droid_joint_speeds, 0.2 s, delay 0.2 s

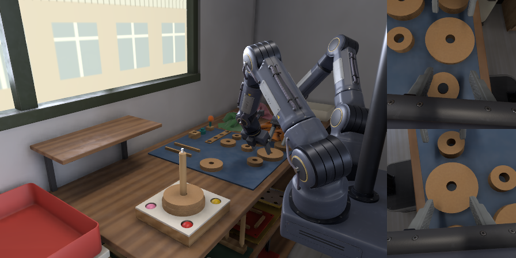R joints 50 30 13 104 10 53 51, 377 -343 69, 7 57 -82, 99 -13 0, 63. L joints -39 59 -3 94 38 27 86, 390 -200 75, -8 -56 -83, -99 13 1, 64. Torso joints 497. Base. Camera -85 923 591, 57 -75 -34, -80 -60 0

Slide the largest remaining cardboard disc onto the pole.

[0.02, 0.03, -0.01, -0.02, 0.00, 0.00, -0.03, 0.43, 0.00, 0.03, 0.01, -0.03, 0.00, -0.01, 0.00, 0.42, 0.000, 0.000, 0.000, 0.00]
